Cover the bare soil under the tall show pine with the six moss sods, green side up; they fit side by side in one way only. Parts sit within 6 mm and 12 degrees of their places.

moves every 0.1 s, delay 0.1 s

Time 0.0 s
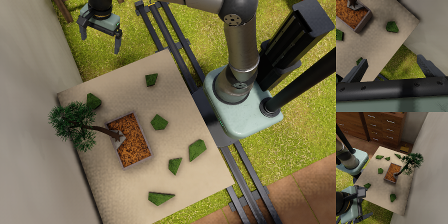C575 R442699362478593472408490539110e541636354

hold
B500503500
B500512500
B500525500
B500537500
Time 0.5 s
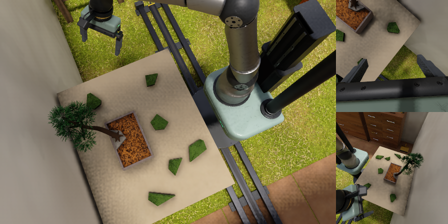C575 R443699359478593472408490539110e542636352

B500547500
B500554499
B500560499
B500563499
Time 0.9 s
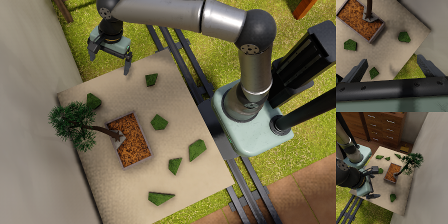C575 R452699340478593472408490539110e550636334

B500563500
B500561500
B500557500
B499550499
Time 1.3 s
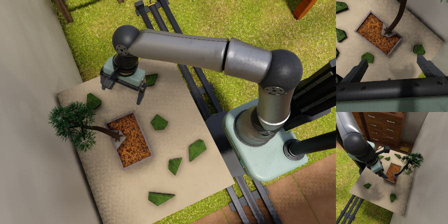C575 R463699314478593472408490539110e561636309

B499542499
B500531500
B500519500
B500508500
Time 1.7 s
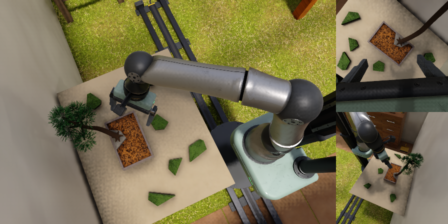C575 R470699299478593472408490539110e569636292

hold
hold
hold
hold
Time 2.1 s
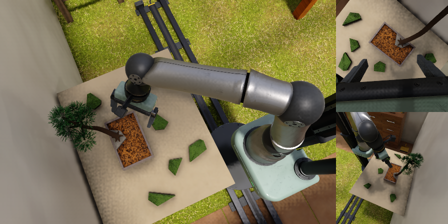C575 R471699298478593472408490539110e570636290

R503499493500501500460
R507498484499502500460
R512499472497507501466
R517503463494514502500
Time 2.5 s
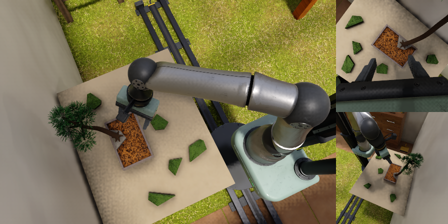C575 R473699293477593471410490542058e572635289

R521508456493519503500
R523513454492522504500
R523517454491523505500
R522519456491524506500
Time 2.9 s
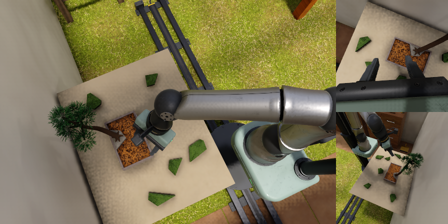C575 R482703274463588470427492568058e589632285

R520522458492524506500
R519523461493523507500
R515521467494520507500
R512519473496517506500
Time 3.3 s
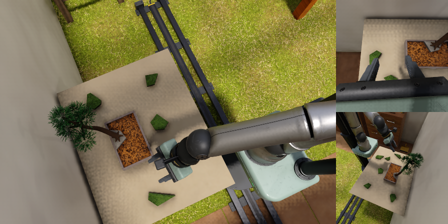C575 R490713256445580477455495589058e604632284

R509515480497513504500e509501483
R507511485497509503500e508502477
R505510488498508503500e509504472
R504511487498508503500e509506468
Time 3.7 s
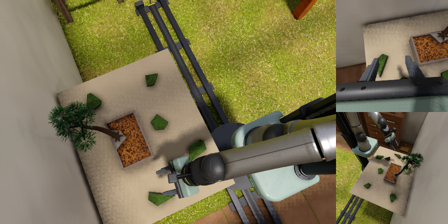C575 R494719248436575484472497596058e609633277

R505513485498509503500e510508462
R506517483499510504500e512512453
R507522481499512505500e513518444
R506530478498515506500e512528433
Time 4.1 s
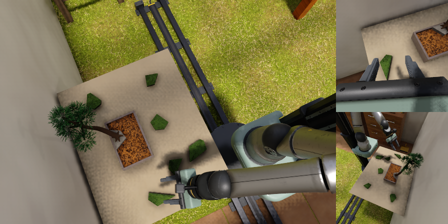C575 R496726241430571492487498599058e613637260

R504538478498516506500e509537428
R500541483499513505500
R497537489500508503500
R496526495500504501500
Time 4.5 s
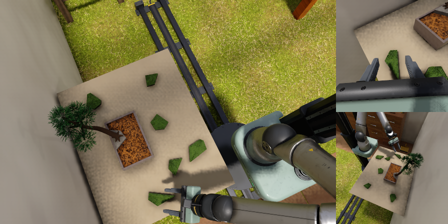C575 R496742233424565507509500600058e615650232

R497514497e480494503
R498506499e486491509
Re495496505
hold
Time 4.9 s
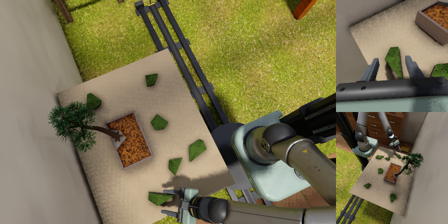C575 R495748232424564509511500599058e608650229

hold
R496505500
R491511501
R487515502e458487515
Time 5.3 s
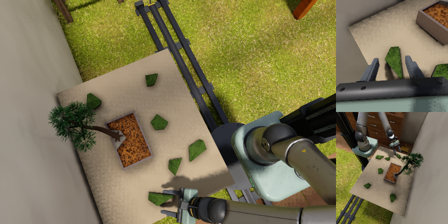C575 R494750232424565509511500599058e605649230

R487515501499499501500e457491514
R488512500e471497506
R493508499500499500489e484502500
R497504500
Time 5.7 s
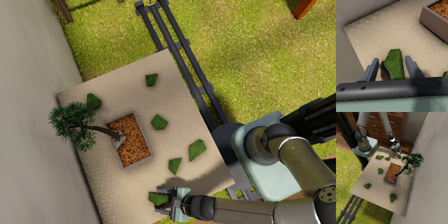C575 R489756233423564508510501599053e590646234

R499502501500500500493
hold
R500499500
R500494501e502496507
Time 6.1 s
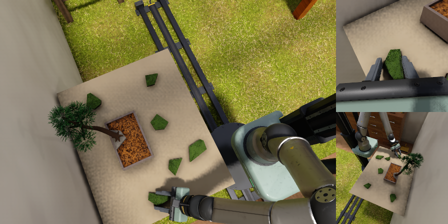C575 R488756233423564508510500599043e588647234

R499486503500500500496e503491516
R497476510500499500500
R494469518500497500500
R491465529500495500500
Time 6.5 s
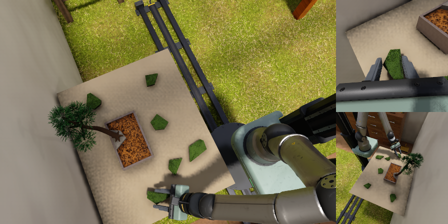C575 R487748236423564507509500600044e590643241

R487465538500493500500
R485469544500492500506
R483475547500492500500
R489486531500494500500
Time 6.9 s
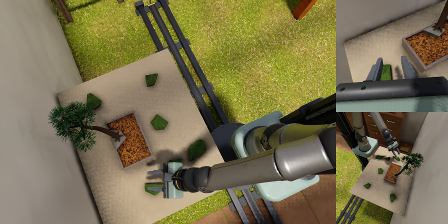C575 R482734253423564498498500600040e590634267

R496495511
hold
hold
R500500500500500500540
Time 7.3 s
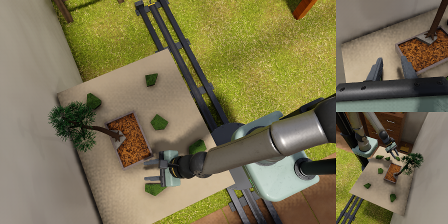C575 R480732258424564495494500600040e588632280

R504501500500500500540
R508503501500502500537
R512505501500505500500
R515506500500508500500
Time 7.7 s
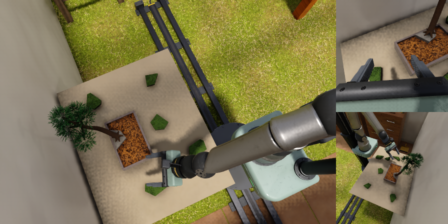C575 R482732259423564497496500600083e588632284

R524508501500515499500
R532510502500521498500
R537512502500526498500
R537513502500528498500
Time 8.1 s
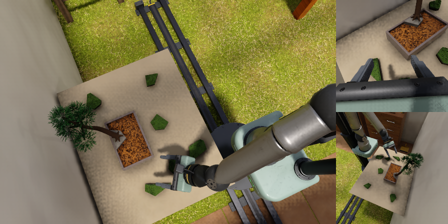C575 R494736259426566516521500598083e588632287

R534514502500528498500
R531514503499527498500
R524515502499524499500e511508452
R517515503499519499500e507510456
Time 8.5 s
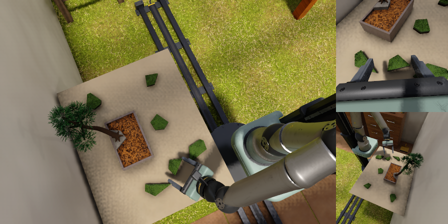C575 R508742260440567543558500581083e592633269

R509514503500512499500e504509467
R503511503500505499500e501507477
R500507502e500504489
R500502501500501500500e499501497
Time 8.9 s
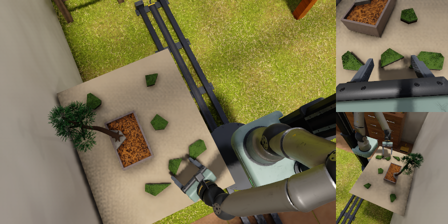C575 R512748261448568551570500571083e594637254

R500500500e499500500
hold
hold
hold
R497505503
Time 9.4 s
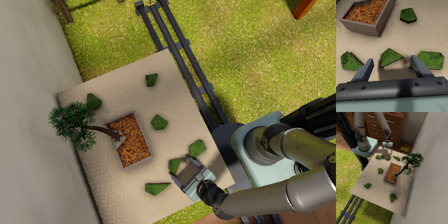C575 R512748262448568552571500571083e594637253

R493512506500499500500
R490517509
R489518510
R491514508
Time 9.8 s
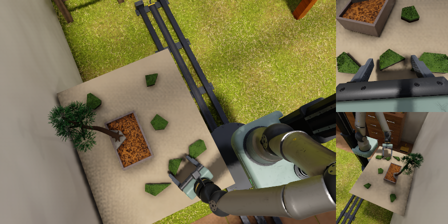C575 R509753264448568551570500571083e593640245

R495509506499500500489
R498504503
R499502501
hold
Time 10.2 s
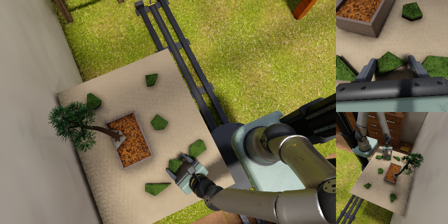C575 R506757267448568551570500571072e591644238

R500500500500500500492
hold
R500498500
R500492500
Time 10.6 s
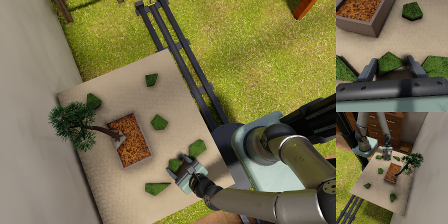C575 R506757267448568551570500571067e591644238

R498484502500499500496
R493473508500494500500e502479547
R487466515500488500500e500474570
R482471522500483500500e494478580
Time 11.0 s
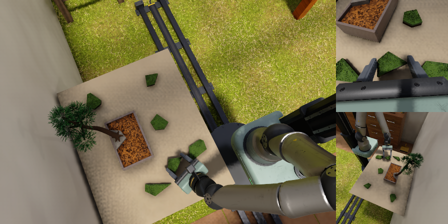C575 R505750268446568549567500574067e592639250

R478481524501480500500e487487587
R472488526500476501500e487496585
R467492528500474501500e492502572
R464496527500473501500e491507559
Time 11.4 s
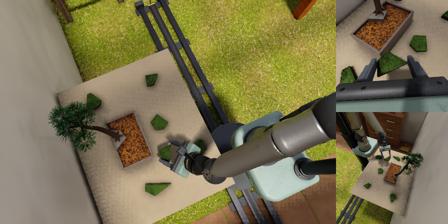C575 R495741278434569530542500591067e588632287

R460500526500473501500e485513563
R460503521500477501500
R463505515500483500500
R471504508500490500500
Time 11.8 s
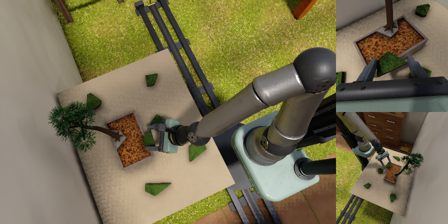C575 R478740290427568503505500600067e582638313

R480502503500495500500
R489500500
R496500500
hold
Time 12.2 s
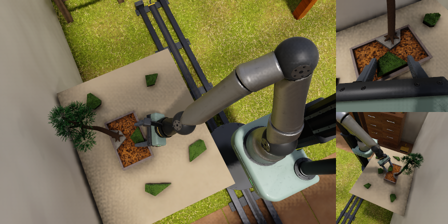C575 R469742292427569496494500600067e575642320

hold
hold
R500501500
R500502500500501501500
R500503500
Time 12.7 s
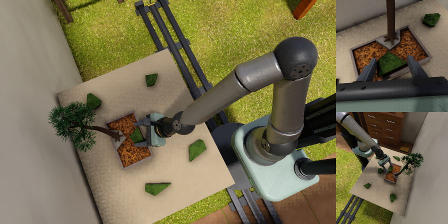C575 R469742292427569496495500600067e575642320

R500504500
R500505500
R500505501
R500505500
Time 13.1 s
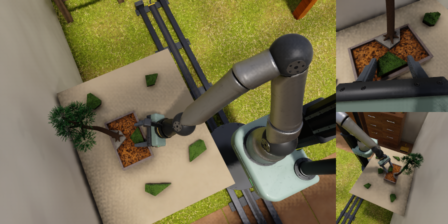C575 R469744292427568497496500600067e573644324

R500505500
R501504501
R502503501
R502502501
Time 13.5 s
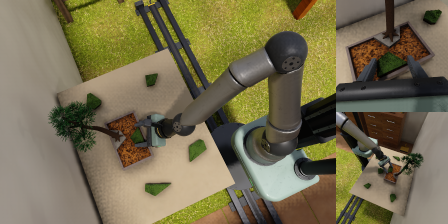C575 R469746292427568497495500600067e572646326

R501502500
hold
hold
R500501500500500500510
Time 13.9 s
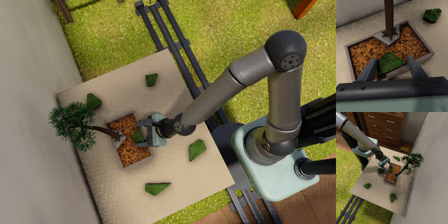C575 R470746292427568497496500600067e571646327

R500501500500500500506
hold
hold
R501498500
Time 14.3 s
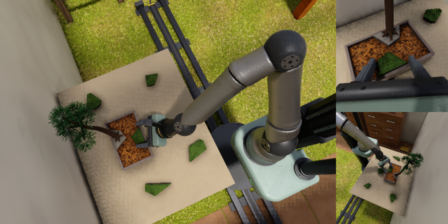C575 R470746292427568497496500600073e571646327

R502493500
R507487499500503500511
R515485496500509500500
R523486493500517500500
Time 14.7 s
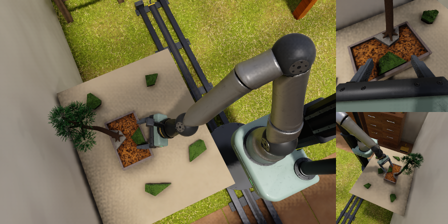C575 R472743292427568499499500600084e575643323

R530491490500524499500
R535496488500527499500
R536498488500528500500
R535499489501527500500
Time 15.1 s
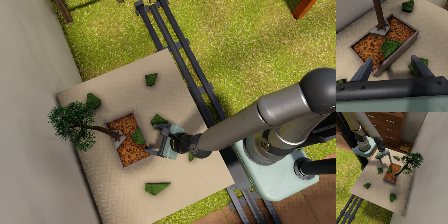C575 R486739287431568525534501594084e584634297

R534500488500526500500
R535502489500527499500
R537503488500528499500
R538505488500529499500
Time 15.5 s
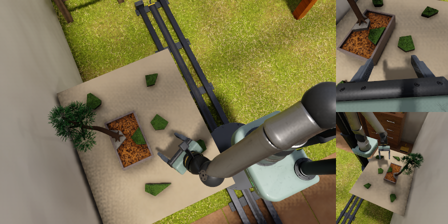C575 R501739282446568550569501572084e584633288

R539505488501529499500
R537507489500529498500
R536508489500529499500e459514500
R533509490501527499500e462514498
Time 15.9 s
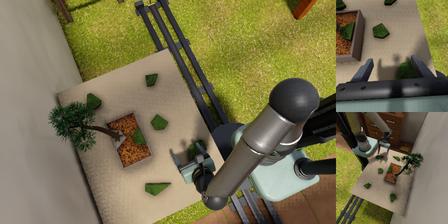C575 R517742277473568568593501537084e568637292

R527511493501523499500e469513497
R521511495500517499500e477510497
R512511498500510499500e484507499
R506509500500505500500e489505500
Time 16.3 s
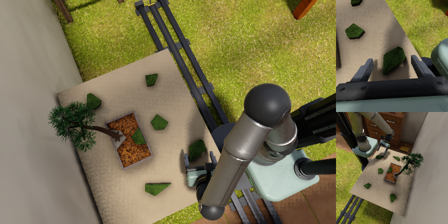C575 R528746274495568573600500507084e555642291

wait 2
R500500500
hold
R500502502
R500507506e502499496
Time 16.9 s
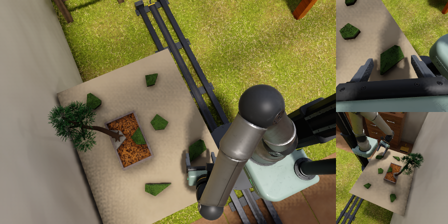C575 R529748274497568573600500504084e553643291

R499513511e501499495
R499517514499500499500e495502500
R499517514e491505504
R499513511
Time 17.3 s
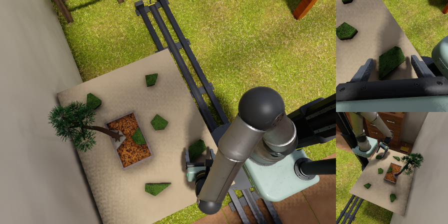C575 R529753278497568573600499504084e552644290

R500508506500500500489
R500503503
R500501501
hold
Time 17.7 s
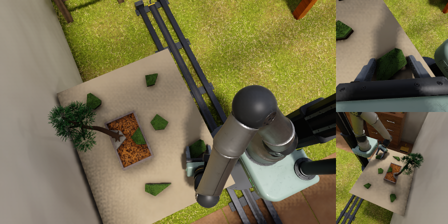C575 R529757282498568573600499504073e549645291

R500500500500500500493
hold
R500497500
R499490500
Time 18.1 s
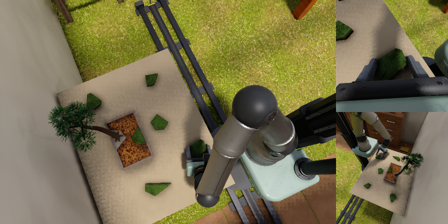C575 R529757282498569573600499504069e549645291

R496480500500499501496
R491469501500496501500
R486462503500490500500e550480496
R479464504500481500500e561480489
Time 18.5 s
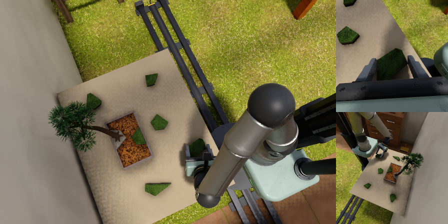C575 R527748282495569572600500507069e560640290

R474469505500474500500
R473476505501471500500
R472482505500470501500
R471486505500469501500
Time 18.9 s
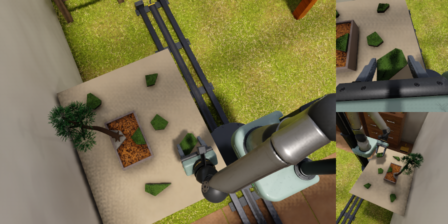C575 R516735284471569567591499541069e590632279

R472487504500467501500
R472490505499466500500
R474493505499466500500
R475495505499467501500
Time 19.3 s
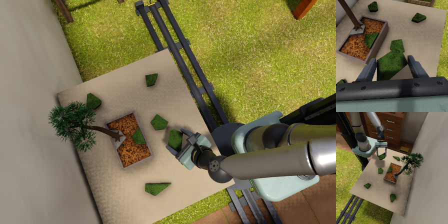C575 R504729287443569545561499579069e609634267

R478496504499470501500
R484498503499478500500
R489499502500484500500
R492499502500487500500
